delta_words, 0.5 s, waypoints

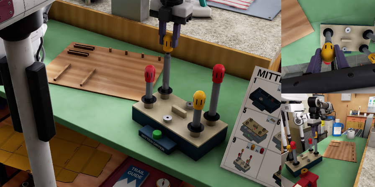R 92 511 1027, 0 100 0, 86 0 -51, 30. Base. Camera 768, 1 56 83, 100 -2 0

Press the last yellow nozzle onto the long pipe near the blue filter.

R down 27 close 30 B500500500
